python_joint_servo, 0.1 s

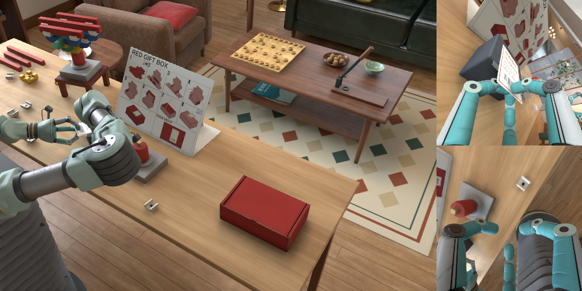R joints 120 51 -116 124 -111 89 44, 440 -240 921, 17 0 -99, -99 -1 -17, 39, tips 0 -28 133, 24 13 133, -24 14 132. L joints 59 52 -98 116 -37 -36 -60, 538 102 810, 75 -64 -17, 13 -11 99, 0, tips 0 11 132, 5 -2 131, -5 -1 132. Torso joints 264. Base. Camera -97 -1036 1806, 59 45 -67, 61 -80 0
right.servo_j([2.103, 0.883, -2.030, 2.169, -1.937, 1.547, 0.761])
right.gripper.move(0.039)
right.move_thumb(0.000, -0.028, 0.133)
right.move_index(0.024, 0.013, 0.133)
right.move_middle(-0.024, 0.014, 0.132)
left.servo_j([1.030, 0.912, -1.707, 2.029, -0.641, -0.633, -1.041])
left.gripper.move(0.000)
left.move_thumb(0.000, 0.011, 0.132)
left.move_index(0.005, -0.002, 0.131)
left.move_middle(-0.005, -0.001, 0.132)
torso.move(0.264)
base.move(0.000, 0.000, 0.000)

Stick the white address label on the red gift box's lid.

right.servo_j([2.103, 0.883, -2.030, 2.170, -1.938, 1.547, 0.762])
right.gripper.move(0.040)
right.move_index(0.024, 0.014, 0.133)
right.move_middle(-0.024, 0.014, 0.133)
left.servo_j([1.044, 0.917, -1.714, 2.042, -0.617, -0.636, -1.053])
left.gripper.move(0.011)
left.move_thumb(0.000, -0.005, 0.120)
left.move_index(-0.014, 0.008, 0.111)
left.move_middle(0.016, 0.010, 0.110)
